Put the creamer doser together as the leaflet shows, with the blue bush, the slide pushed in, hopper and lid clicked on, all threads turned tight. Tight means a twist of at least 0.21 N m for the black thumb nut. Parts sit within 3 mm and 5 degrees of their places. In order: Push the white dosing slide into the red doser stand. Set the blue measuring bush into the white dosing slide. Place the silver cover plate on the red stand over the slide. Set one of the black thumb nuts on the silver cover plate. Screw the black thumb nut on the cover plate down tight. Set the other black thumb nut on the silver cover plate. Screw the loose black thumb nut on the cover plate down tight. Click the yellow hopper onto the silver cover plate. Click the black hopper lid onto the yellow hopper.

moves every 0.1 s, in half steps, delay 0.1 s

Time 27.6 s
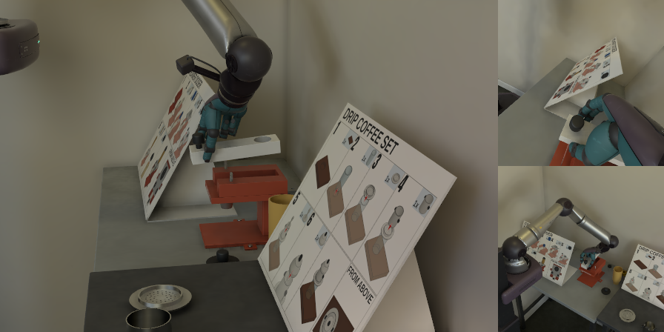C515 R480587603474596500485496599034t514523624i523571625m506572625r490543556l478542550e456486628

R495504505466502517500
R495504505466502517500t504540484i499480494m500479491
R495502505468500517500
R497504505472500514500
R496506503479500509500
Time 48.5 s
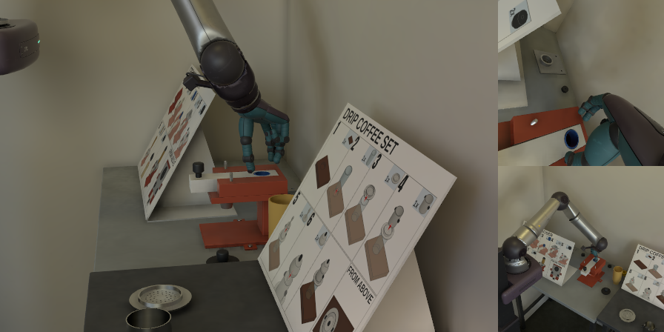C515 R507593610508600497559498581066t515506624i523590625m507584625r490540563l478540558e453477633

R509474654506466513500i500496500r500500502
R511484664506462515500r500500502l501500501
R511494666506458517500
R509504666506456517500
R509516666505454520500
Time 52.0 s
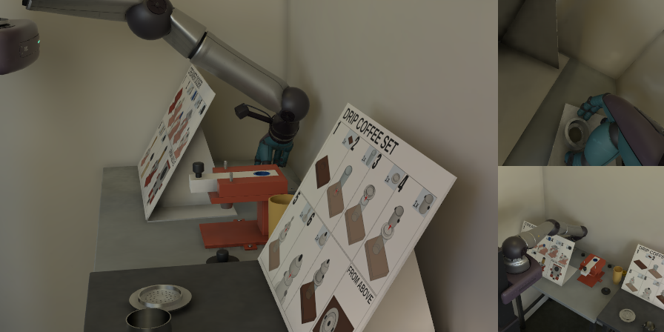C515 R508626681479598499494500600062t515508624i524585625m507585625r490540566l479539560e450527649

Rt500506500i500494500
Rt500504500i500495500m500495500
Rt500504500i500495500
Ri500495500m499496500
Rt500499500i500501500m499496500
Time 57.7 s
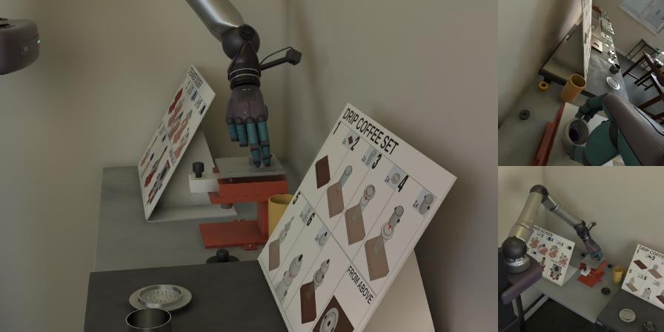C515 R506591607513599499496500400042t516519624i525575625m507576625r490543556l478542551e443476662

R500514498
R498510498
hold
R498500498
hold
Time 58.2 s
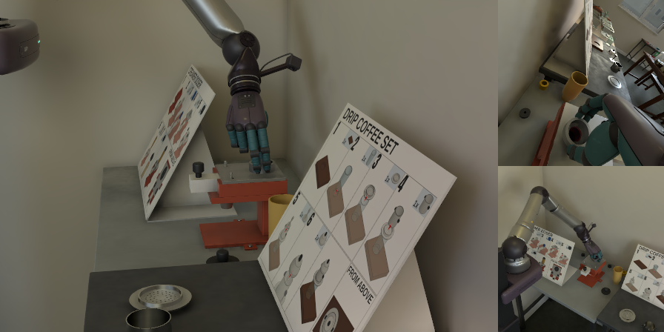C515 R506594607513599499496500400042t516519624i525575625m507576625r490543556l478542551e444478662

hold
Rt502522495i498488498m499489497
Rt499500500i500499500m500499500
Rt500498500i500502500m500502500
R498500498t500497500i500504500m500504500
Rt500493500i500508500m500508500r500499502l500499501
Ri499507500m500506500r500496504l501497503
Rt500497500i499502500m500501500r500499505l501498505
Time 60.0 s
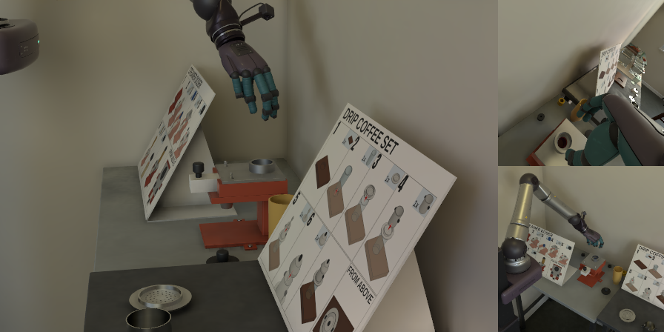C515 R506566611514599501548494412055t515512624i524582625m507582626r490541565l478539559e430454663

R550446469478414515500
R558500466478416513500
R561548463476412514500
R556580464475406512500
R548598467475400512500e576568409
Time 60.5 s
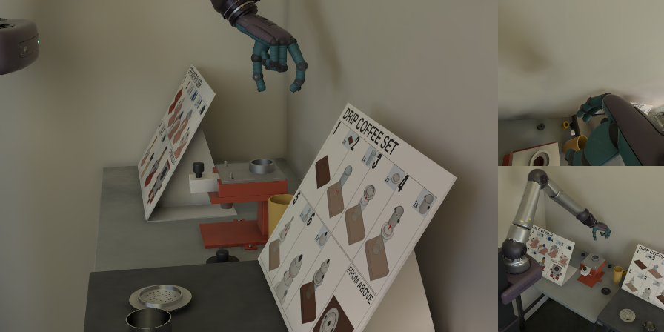C515 R516558605505599490591492459055t515512624i524582625m507582626r490540566l478539559e431444643

R538604468477398509500e574580419
R531608474479396507500e571592428
R525610476480396503500
R521610479482394501500
R518612481486394498500
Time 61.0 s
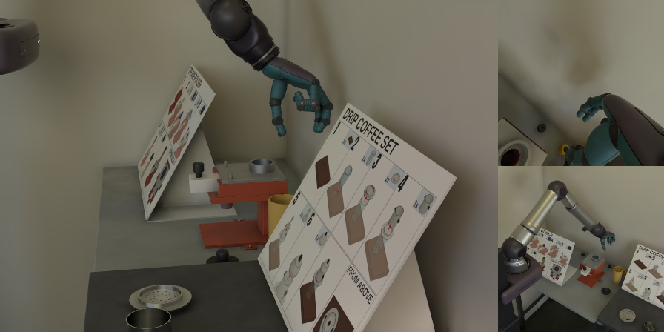C515 R525578599510597478596497530055t515512624i524582625m507582626r490540566l478539559e446459626

R516616486487394496500
R519624489491394495500
R522630495495396493500
R520628499499410494500
R517614504501432496500
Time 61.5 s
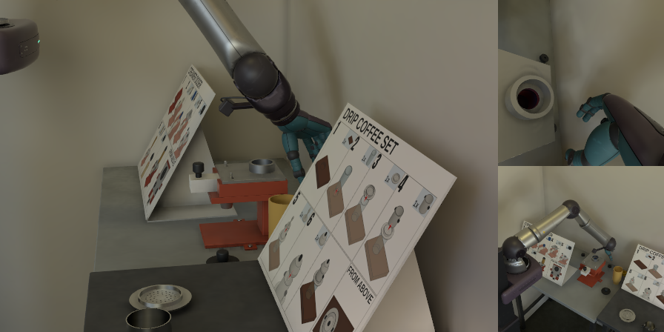C515 R531601596528594483550501587055t515512624i524582625m507582626r490540566l478539559e456487613

R511584507502456498500
R505550505
hold
hold
hold
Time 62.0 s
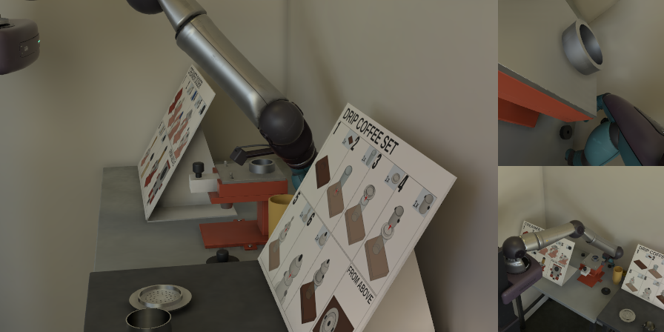C515 R534617597533594493520500598055t515512624i524582625m507582626r490540566l478539559e456511606

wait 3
R498498502
hold
hold
R503518506t500505500i500495500m500495500
R509538507
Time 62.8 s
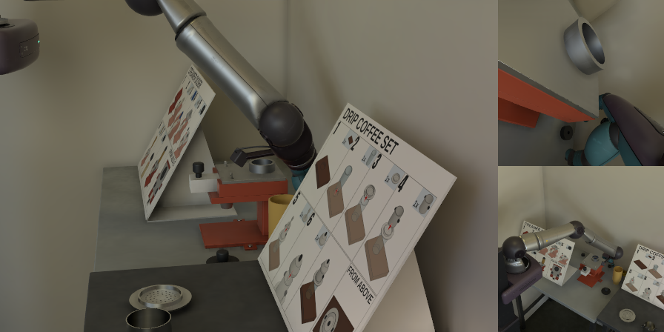C515 R534617597534594493520500598055t515512624i524582625m507582626r490540566l478539559e456511606

R511554509t500505500i500495500m500494500
R513552506t500504500i500495500m500495500
R509536505t499504500
Rt500509499i500495500m500495499r500500499
Rt500502500i500499500m500500499r500501500
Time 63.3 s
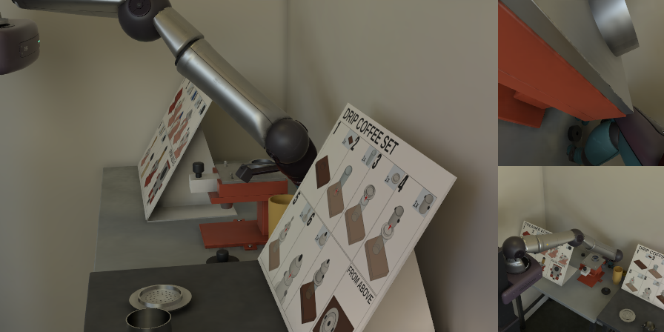C515 R536626598533594493520500598040t515519624i524574625m507574626r490540566l478539559e453524604

R498500500m500501500
Ri500502500r500500501
hold
R496500499t500505500i500495500m500495500
R495502497i500496500
Rt500505500i500495500m500495500
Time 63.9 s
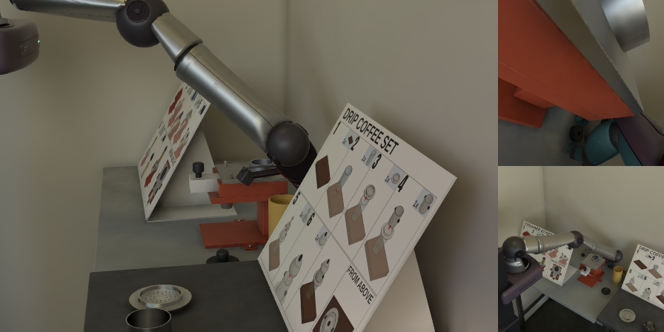C515 R537627599534594494520500598036t515522624i524572625m507572625r490540567l478539559e453525604

Rt500504500i500495500m500495500
Rt500504500i500495500m500495500
Rt500504500i500495500m500495500
Rt499500500i500494500m500499500
Ri500494500
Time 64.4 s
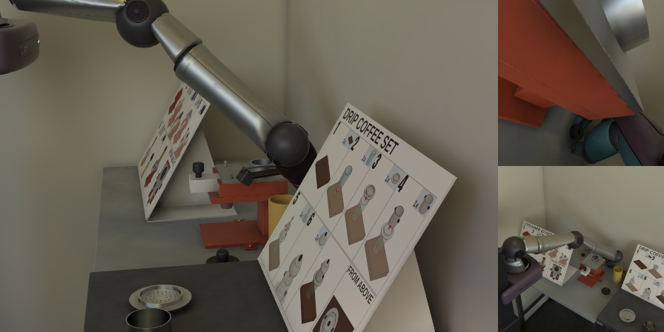C515 R537627599534594494520499598023t516528625i523567626m507565626r490540567l478539559e453526604

Rt500508498i500496499m500495498r500500499
R495504497t502524493i499491497m499489496r500500497l501500498
R495492497498498500500t504535486i498485494m499484493
R491470495t505536484i498482493m499482492r500500497l501501497
R483436494496492499500t504535484i497481493m499481491r500500497
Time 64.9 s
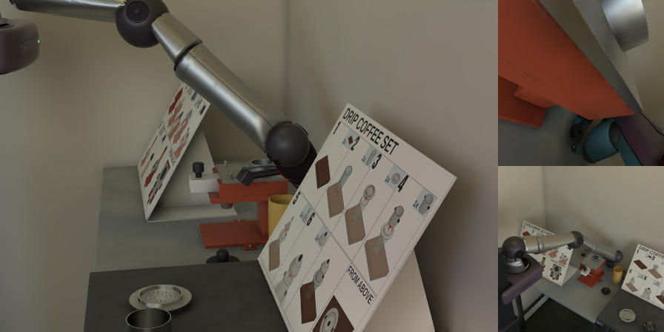C515 R536627598534594494520499598019t515530624i524564626m506564625r490540564l479539558e453525604

R469398492494484497500t503528489i497485495m499484494r500500497l500500498
R456370490492476497500t503525491i497487496m499486495r500500497l500500498
R452354487490472499500t503529489i498485495m500485494r500500497l500500498e507346523
R447348483492470501500t504532486i498483494m500483492l500501498e497358523
R442348478494468503500t504535484i497481493m500482491r500501497l500501498e486370518
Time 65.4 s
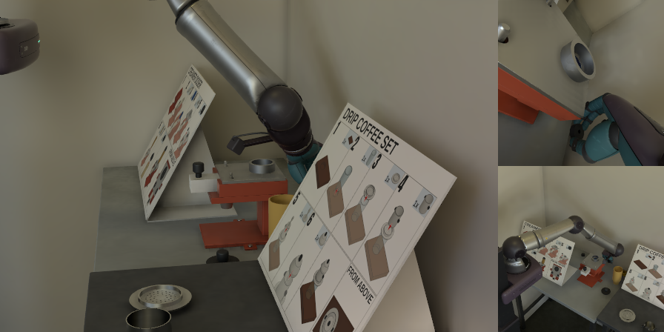C515 R531608596536593493509504600019t516530624i524564626m506564626r490540560l479540554e456501609

R426356474499466504500l500501498e479380509
R407372473505464503500l500501498
R383402474508466501500r499501499
R366436480510472501500
R366482494510482501500
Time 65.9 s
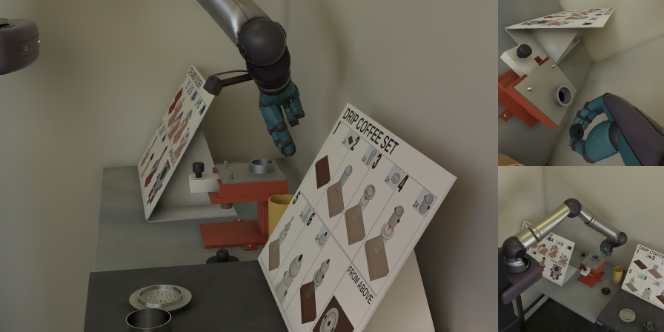C515 R516581592537593501486505599019t516530624i524564626m507564626r490541557l478542551e452476610

R382528510508494503500r500502499
R406558521505504505500
R433568526501512506500t503532486i497483493m499483492
R457554522499512506500t502525490i498486495m499487494
R476532514
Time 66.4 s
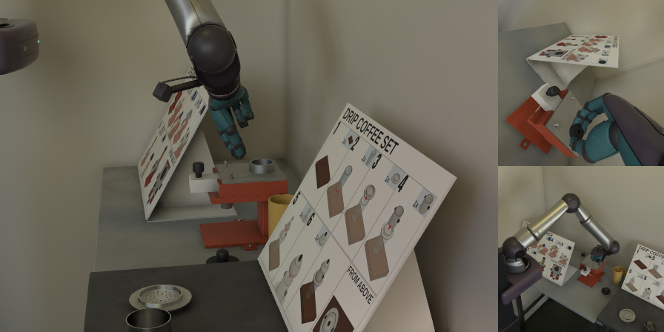C515 R494585593535593507482500598019t516530624i524564626m507563626r490543556l478542551e450470610

hold
Ri497487496
hold
hold
R500504498
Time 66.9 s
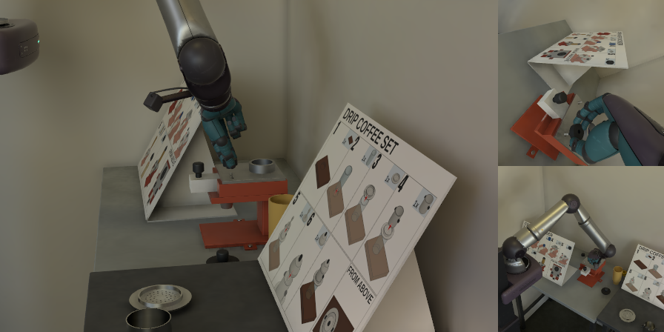C515 R491589595534594505485500599019t516530624i524564625m507563625r490543556l478542551e450471610

R502510498
R502514498
R502516498500502500500
R500516500500514500500
R498514500500530500500
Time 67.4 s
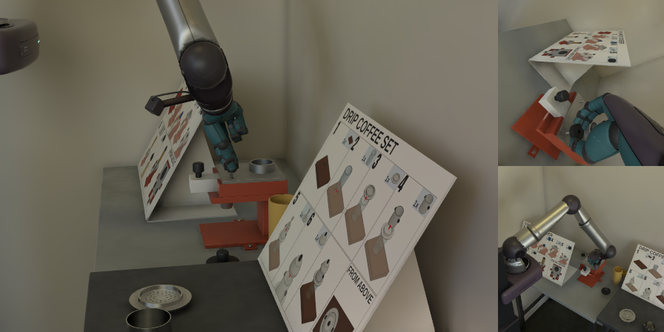C515 R492591595533594505485500599019t516530624i524564626m507563625r490543556l478542551e451472610

R498514502500562500500t502527490i498486495m499486494
R499512504500592498500t504531488i497484494m499484493
R499512506500610500500t506534486i497483494m499482492
R499510504500608500500t508535485i497483494m499481491
R496510503500580502500t509536484
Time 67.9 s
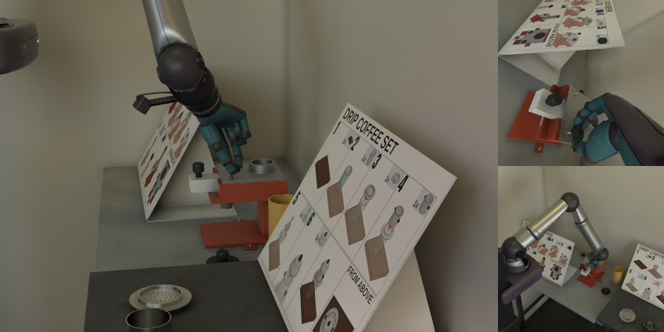C515 R492592595533594491528499596019t512530624i524563625m506564626r490543556l478542551e449467610

hold
hold
hold
hold
Rt511535484m499480490
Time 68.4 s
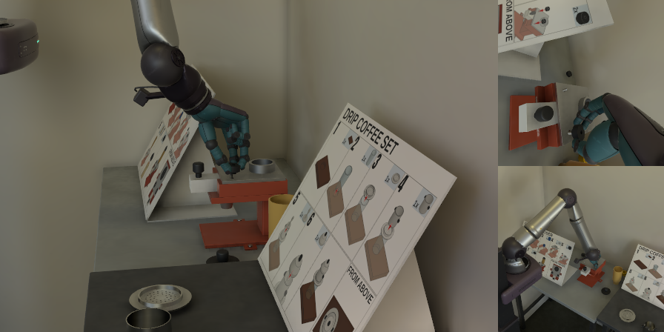C515 R492592595528594480559500581018t511530624i524563625m506564626r490543556l478542551e447463613

R496500501
R496484501
R496478501
R498480500i497481493m501483492
Rt500529489i498484494m501489495
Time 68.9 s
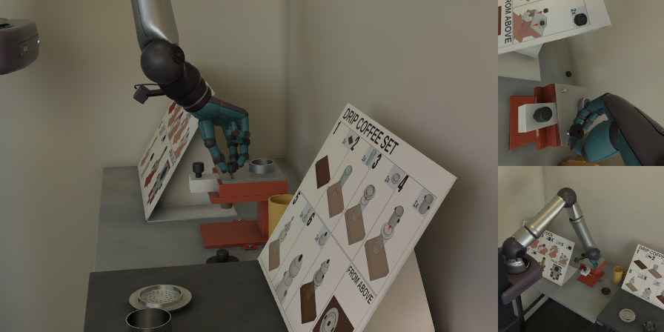C515 R492591595527594480560500580018t520530624i524564625m505561624r490543556l478542551e446461613

Rt497526491i498485495m500491496
hold
Rt497526490i497486495
R498498500500500502500
R500498498505500509500
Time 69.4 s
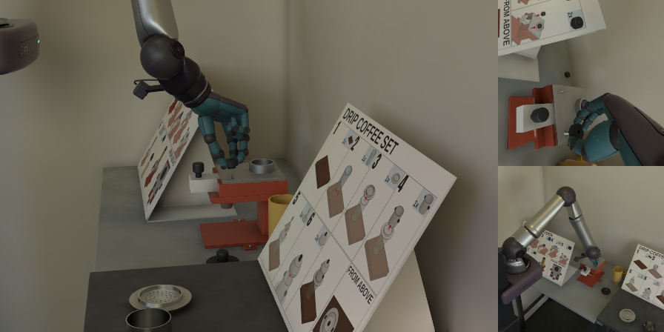C515 R492589595527594480560500580019t519529624i524564625m505562625r490543556l478542551e446460613

R503498495511500521500
R505500493514500530500t498526490
R505500493517500538500
R505500493517500538500
R503500494515500536500
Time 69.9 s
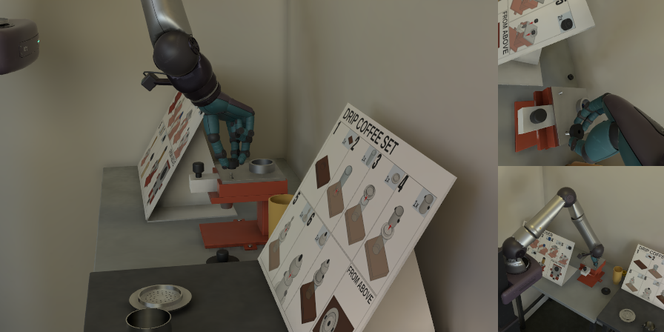C515 R492589594514598487559503581019t517530624i523564625m505563625r490543556l478542551e446461613

R501502496512500525500
R499504496
R498508498
R498512498500504502500
R498514500500514500500
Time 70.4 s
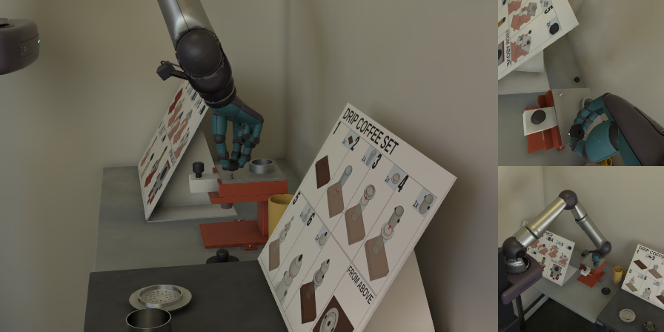C515 R492590594497600494558506581019t516530624i523564625m505563625r490543556l478542551e449466613

R498514500500530500500t500525491m501488495
R496512501500562500500
R496508499500590500500t500527490i499485495m500487495
R494502499500608500500t501531488i498484495m499485494
R494500499498606500500t503534485i498482493m499483492
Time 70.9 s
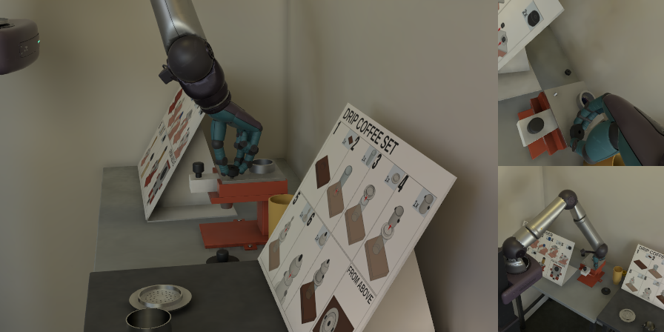C515 R492593594496600496579506561019t515529624i523564625m507563625r490543556l478542551e448465614

R492500499498578500500t504535484i497482493m499482491
hold
R494500499t506535484
hold
hold
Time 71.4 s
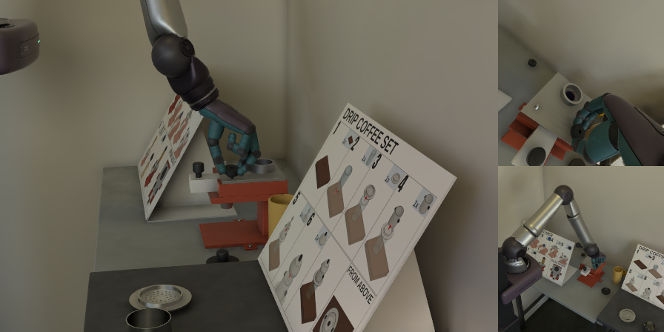C515 R492593594494600498599506516018t513530624i524563625m506564625r490543556l478542551e446460618

R496500499500500500500
hold
hold
R494500503491490493500t507534485i496481493m499481491
R493500505482482484500
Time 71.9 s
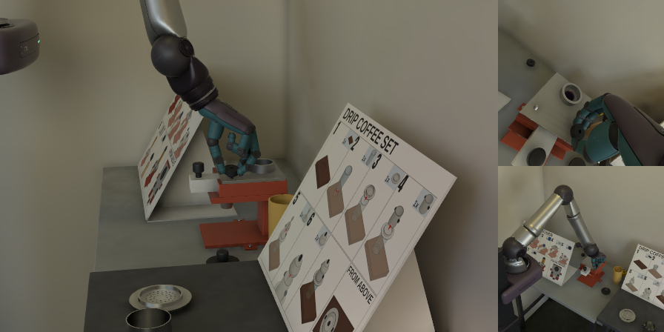C515 R492593594494600498599506515018t514530624i524563625m506564625r490543556l478542551e446460618

R491502507475474477500
R491502507472472476500
R491502505477476479500
R492502503484484484500
R494502503491500491500
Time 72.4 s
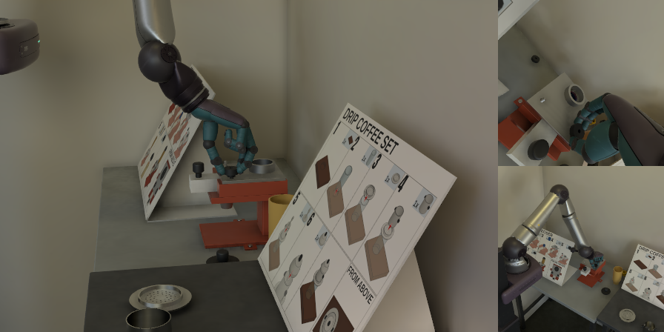C515 R491593594509598483596496529019t517530624i523565626m506563625r490543556l478542551e448464628

R494504501495516497500t502534485m499482492
R496504503500538498500
R498502502500554500500
R498502502500546500500
R496502501500528500500
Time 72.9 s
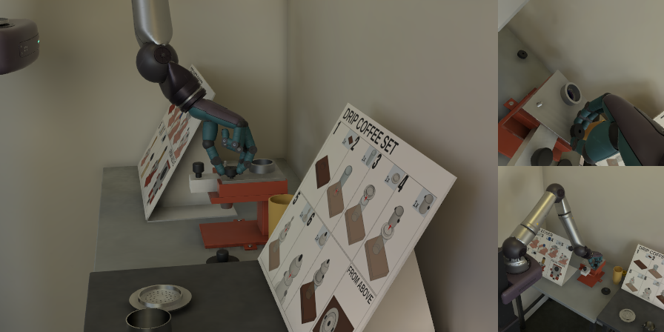C515 R491593595508597479599494510019t515531624i523564626m507564625r490543556l478542551e448465635

hold
hold
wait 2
Rt502518494i499490497m499490496
R496502499502496502500t500499500i500499500m500499500
R498502498513490504500t500498500i500502500m500502500
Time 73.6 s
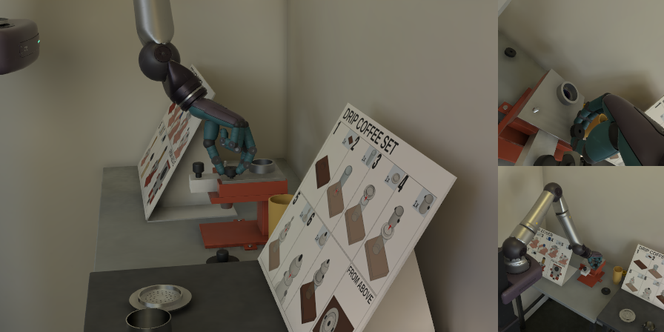C515 R491593595506597478600494501019t515531624i523565626m506564626r490543556l478542551e447465639

R501500496523480509500t500496500i499504500m501503500e498476399
R503498494530460512500t500494500i499505499m500505499r500499502l500499501
R505494493530442512500i500504499m500504499r500497503l501497503e491484360
R503492492522416511500i501501500m500502500r500499505l500499504e499508393
R501494494516394510500t500499500i501499500m500499500r500499503l500499503e510530428
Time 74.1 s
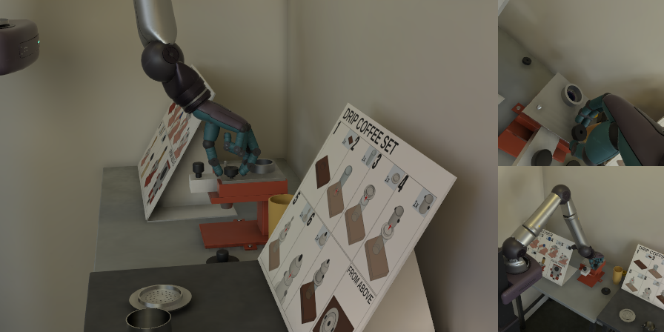C515 R492594595503600492598498518031t515524624i523571625m506570625r490542558l478540552e447462620

R495496497507378507500r500500502
R492500497505370505500t501501500r500501504l500500503
R492500497503366504500t500502500r500501504
R492500497501366504500l500501503
R494498497500366502500r500499501l501500502
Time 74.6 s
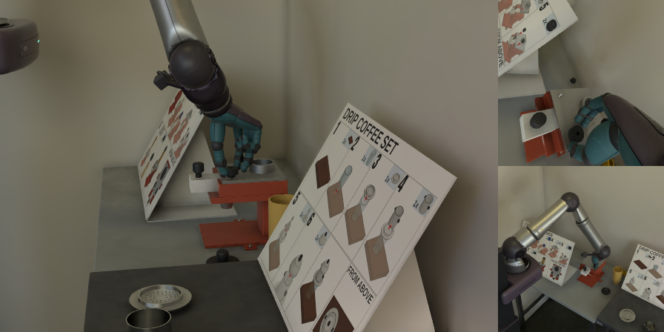C515 R492593595501600500555499583032t515523624i524570625m506570625r490542564l478540557e450469610

R494498497500366502500r500499501
R495498497500366502500
R496500499500368502500r500499501l500499501
R498498500500380502500
R498498500500396502500
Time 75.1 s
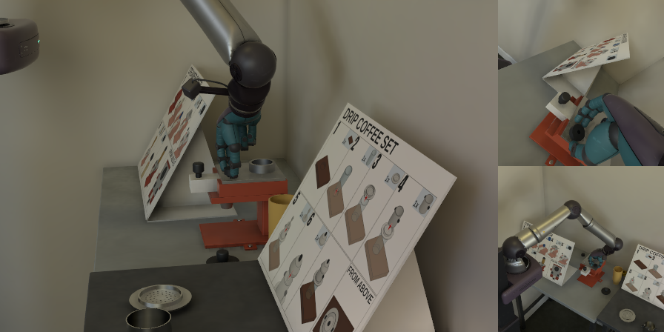C515 R492593594501600500466500594030t515524624i524570625m506570625r490541565l479539559e455483612

R498498500500428500500
R498498500498458500500
hold
hold
hold
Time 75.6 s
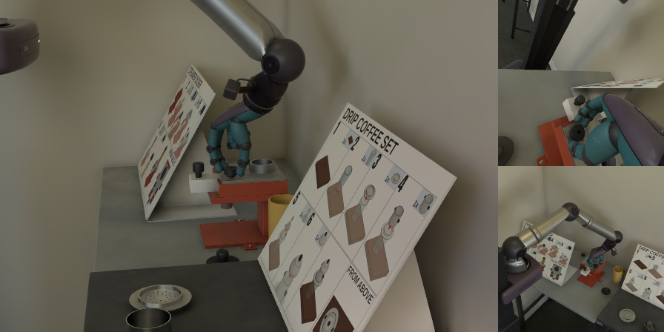C515 R492593594500600500425500566030t515524624i524570625m506570625r490540566l478539560e456489617

hold
R498500498500502500500t500504500i500496500m500495500
R498500498500506500500
R498500498500508500500t500504500i500496500
R498498500500514500500i500499499m500499499
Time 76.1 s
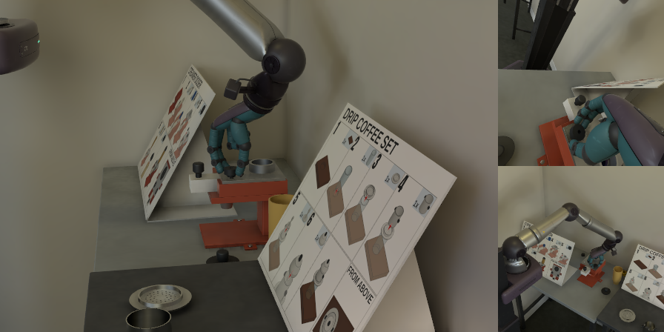C515 R492593594500600500426500567024t515527624i524566625m506566625r490540566l478539560e456489617

R498498500500538500500t502516495i499494498m500493497r500500498l501501498
R498498500502568500500t504528489i498488496m499487494r500500497
R496500501502602500500t504532487i498486496m499486494r500500497l501500497e486458460
R496498501502626500500t504531487i498485495m499484493r500500497l501500497
R496498503500642500500t504530488m500485494r500500497
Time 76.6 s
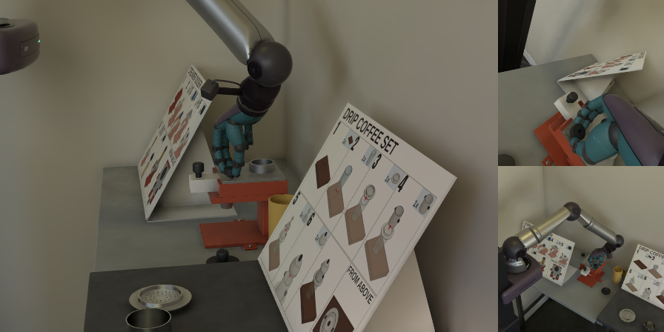C515 R492593594500600500458500591019t515530623i523564624m506564624r490540563l479539557e455486614

R498498502500648500500t504528489i498487496m500486495r500500497l500500498
R498498502500652500500t504525491i498489497m500489496r500500497l500500498
R498498502500652500500t504521493i499492498m499491497l500500498
R498498502500652500500t503518494i499494498m499493497r500501497l500501498
R498498502500650500500t502515496i499495499m500494498l500501498
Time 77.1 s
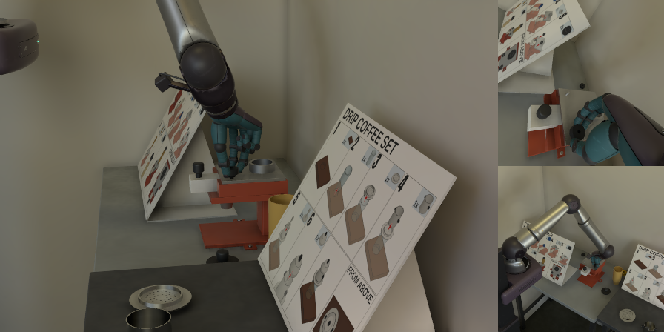C515 R492593594500600500556500583020t515529624i524564625m506564625r490540559l479540554e451471610

R498498502500644500500t501512497i499496499m500496499l500501498e475442522
R496498503500636500500t501512497i499497499m500497499r499501499e486460557
R496500501500632502500t501512497i499499499m500499499l500501499e495480598
R496500501498630502500t502511498i499499500r500501499
R496500501498634500500t503513497i499498500m500497499r500502499
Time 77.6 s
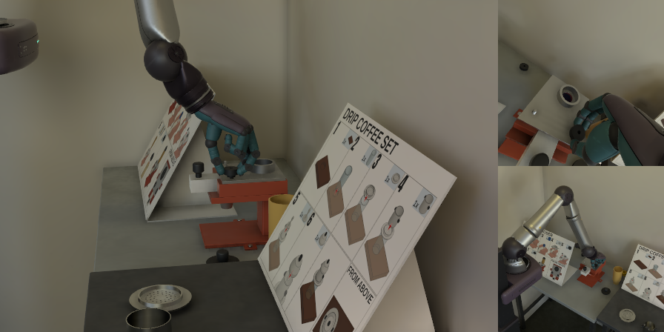C515 R492593594500600501600500499021t513527624i523564624m506564624r490541557l478541551e447461618

R496500499498640500500t504519495i499494499m500494498
R496500499498646500500t504519494
R498500500498648500500t503519494i499492498m500493498
R500498502498650498500t501517495i499493498m500495499e464626691
R501498504498650498500t500516495m500496499
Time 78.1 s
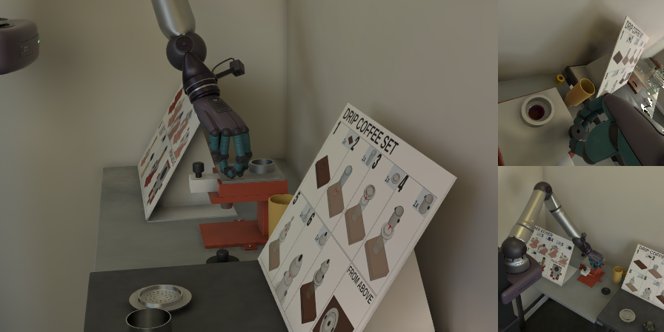C515 R491593594499600501554501416020t516528624i524564625m506562624r490543556l478542551e444469654

R500498502498652498500t500515496i499494498
R500498502498652500500t502513497i499495499m500497499
R500500500498652502500i499496499
R498500500498650502500t504512497
R498500500498650502500t504511497i499497499
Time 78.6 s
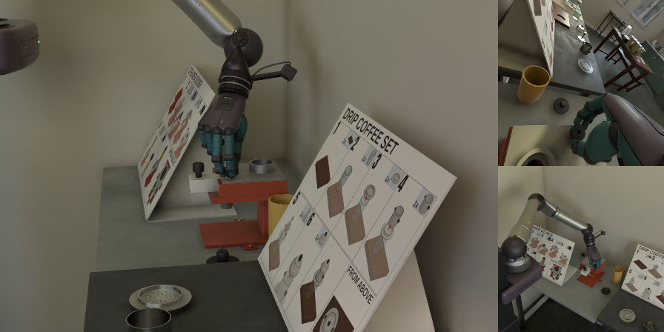C515 R492593594501600501453501412020t513528624i524564625m506564625r490543556l478542551e444491669

R498500498500650502500t504510498
R498498498500644502500i499496499
R497498496503630504500t503512497i499494499
R497498496503604504500t502513497
R497498496502566502500t502512497
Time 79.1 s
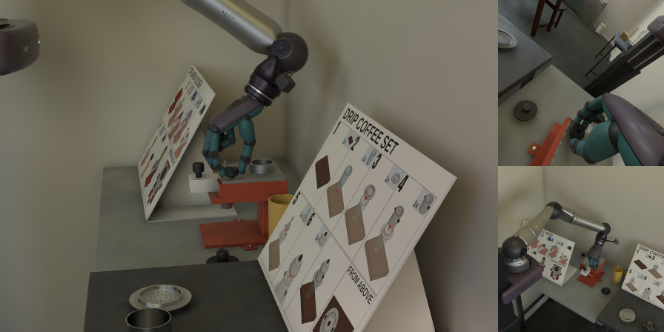C515 R492593595501600499400501490021t515528624i524564625m506564625r490543556l478542551e454500647

Rt502511497i499496499
Rt503510498m500497499
Rt503508498i500497499
Rm500498499r500500501
Rt503506499i500498500m500498500l500500501
R498500498500496500500t501503500i499499500m500499500
R498498498500488500500t500499500i499501500m500501500r500500499l500500499
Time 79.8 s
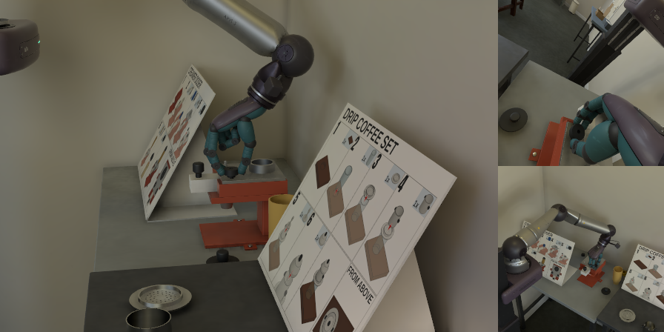C515 R492593595500600500401500511021t514528624i524564625m506564625r490543557l478542551e456500639

R498498498500466500500t500497500i500503500m500503500l500500499
R498498498500438500500t500496500i500504500m500505500
R498500500500406500500e478498586
R498500500500380500500i500502500r500499502l501500501
R498498500500364500500t501500500r500499504l500500503
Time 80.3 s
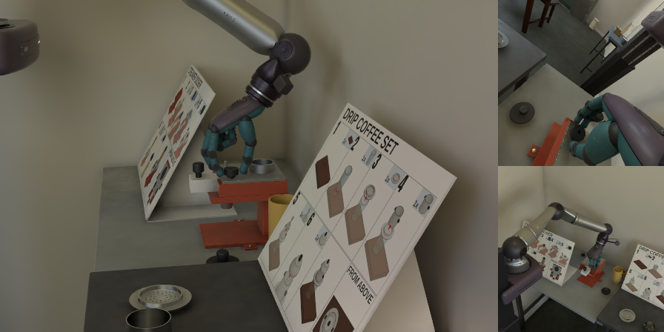C515 R492593594500600501402500483030t514524625i524568626m506569625r490543556l478542551e455499646

R498496500498356500500l500499503
R498496500498352500500r500498506l501498505
R498496500498352500500r500500504l501499503
R498496500498352500500r500500504
R498498500498352498500r500500502l500500502
